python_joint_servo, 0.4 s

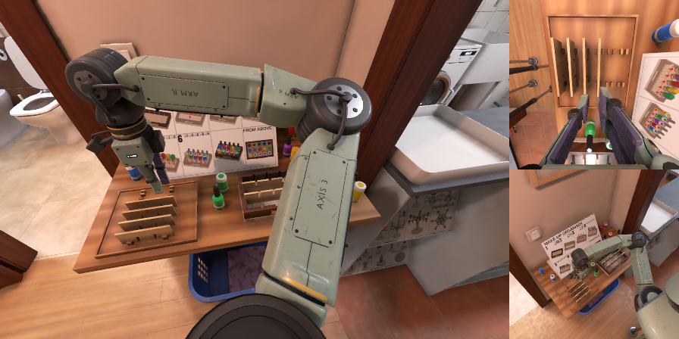R joints 27 112 -73 113 -63 97 -11, 560 237 116, 0 -1 -100, 98 21 0, 16. Torso joints 543. Base. Camera 238 1 477, 72 1 -70, 1 -100 0
arm.servo_j([0.464, 1.957, -1.269, 1.969, -1.096, 1.689, -0.187])
arm.gripper.move(0.016)
torso.move(0.543)
base.move(0.000, 0.000, 0.000)

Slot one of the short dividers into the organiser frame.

arm.servo_j([0.230, 1.942, -1.372, 1.856, -1.161, 1.650, -0.099])
torso.move(0.542)
